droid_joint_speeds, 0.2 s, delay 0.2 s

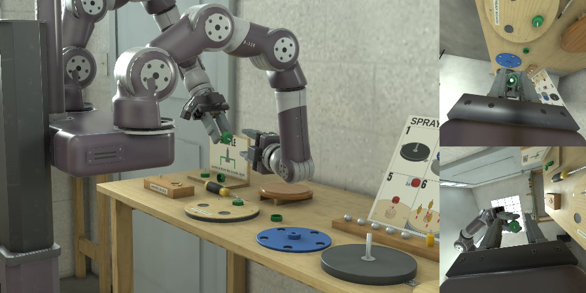R joints 10 55 38 80 -91 -96 -81, 444 -33 194, 15 98 11, -2 11 -99, 48. L joints -1 15 42 95 62 47 -140, 415 37 203, 1 -64 -77, 100 1 0, 29. Torso joints 824. Base. Camera -526 -1237 447, 58 80 -17, 81 -59 1

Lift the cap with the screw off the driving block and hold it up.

[0.00, 0.01, 0.01, -0.02, -0.07, -0.06, -0.04, 0.48, 0.00, 0.00, 0.00, 0.00, 0.00, 0.00, 0.00, 0.75, 0.000, 0.000, 0.000, 0.00]
